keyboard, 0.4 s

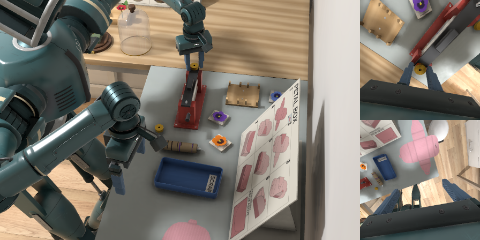R -133 938 741, 0 100 0, -31 0 -95, 110. L 18 1189 1374, 1 100 0, -96 1 -28, 34. Base. Camera 1305, -2 73 69, 100 3 0

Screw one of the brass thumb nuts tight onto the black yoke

L> a1 k1 q51
